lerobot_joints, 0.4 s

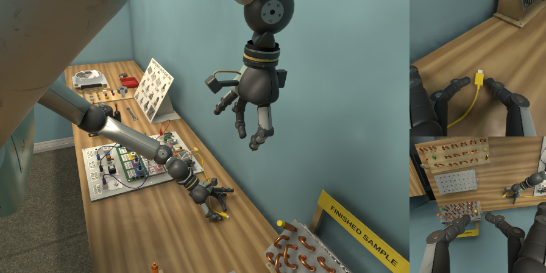R joints 141 20 -127 94 -72 46 65, 538 -145 523, 0 0 -100, 0 100 0, 27, tips 0 -23 145, 23 103 129, 0 21 147, -23 103 129. L joints 29 30 -58 69 -18 -6 126, 638 102 17, 57 -53 -63, -71 -70 -5, 28, tips 0 24 145, 23 -103 129, 0 -22 147, -23 -103 129. Torso joints 927. Base. Camera 268 -537 807, 35 78 -53, 92 -38 5
{"right_j1.pos": 140.6, "right_j2.pos": 19.8, "right_j3.pos": -126.6, "right_j4.pos": 93.7, "right_j5.pos": -72.4, "right_j6.pos": 45.6, "right_j7.pos": 65.3, "right_grip.pos": 21, "right_thumb_x.pos": 0.0, "right_thumb_y.pos": -22.8, "right_thumb_z.pos": 144.7, "right_index_x.pos": 23.0, "right_index_y.pos": 102.7, "right_index_z.pos": 129.0, "right_middle_x.pos": 0.0, "right_middle_y.pos": 21.4, "right_middle_z.pos": 146.6, "right_ring_x.pos": -23.0, "right_ring_y.pos": 102.7, "right_ring_z.pos": 129.0, "left_j1.pos": 28.9, "left_j2.pos": 30.4, "left_j3.pos": -57.6, "left_j4.pos": 68.6, "left_j5.pos": -17.9, "left_j6.pos": -5.8, "left_j7.pos": 125.9, "left_grip.pos": 22, "left_thumb_x.pos": 0.0, "left_thumb_y.pos": 24.1, "left_thumb_z.pos": 145.0, "left_index_x.pos": 23.0, "left_index_y.pos": -102.5, "left_index_z.pos": 129.2, "left_middle_x.pos": 0.0, "left_middle_y.pos": -21.5, "left_middle_z.pos": 146.5, "left_ring_x.pos": -23.0, "left_ring_y.pos": -102.5, "left_ring_z.pos": 129.0, "t1.pos": 926.5, "forward.pos": 0.0, "left.pos": 0.0, "turn_left.pos": 0.0}

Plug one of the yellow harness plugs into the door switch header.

{"right_j1.pos": 140.6, "right_j2.pos": 19.8, "right_j3.pos": -126.6, "right_j4.pos": 93.6, "right_j5.pos": -72.5, "right_j6.pos": 45.6, "right_j7.pos": 65.3, "right_grip.pos": 21, "right_thumb_x.pos": 0.0, "right_thumb_y.pos": -22.9, "right_thumb_z.pos": 144.5, "right_index_x.pos": 23.0, "right_index_y.pos": 102.2, "right_index_z.pos": 129.1, "right_middle_x.pos": 0.0, "right_middle_y.pos": 21.3, "right_middle_z.pos": 146.7, "right_ring_x.pos": -23.0, "right_ring_y.pos": 102.2, "right_ring_z.pos": 129.1, "left_j1.pos": 28.9, "left_j2.pos": 30.3, "left_j3.pos": -57.7, "left_j4.pos": 68.3, "left_j5.pos": -17.6, "left_j6.pos": -6.0, "left_j7.pos": 125.6, "left_grip.pos": 0, "left_thumb_x.pos": 0.0, "left_thumb_y.pos": -8.5, "left_thumb_z.pos": 130.3, "left_index_x.pos": 23.0, "left_index_y.pos": -98.5, "left_index_z.pos": 132.8, "left_middle_x.pos": 0.0, "left_middle_y.pos": 21.9, "left_middle_z.pos": 121.9, "left_ring_x.pos": -23.0, "left_ring_y.pos": -97.0, "left_ring_z.pos": 133.6, "t1.pos": 926.3, "forward.pos": 0.1, "left.pos": 0.0, "turn_left.pos": 0.0}
